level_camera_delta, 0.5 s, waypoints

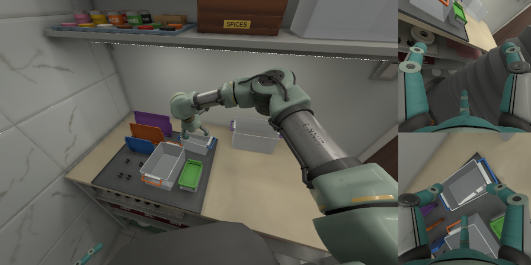R -16 471 543, 18 87 46, 11 44 -89, 90, tips 0 -53 146, 46 27 147, -46 26 147. L -240 527 36, 69 32 64, 44 -90 -2, 142, tips 0 82 147, 71 -41 147, -71 -41 147. Base. Camera 639, 0 67 74, 100 0 0

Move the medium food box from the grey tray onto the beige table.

R512499573511545523501t500500500i501500500m500500500 L500500500500500500500 B500500500
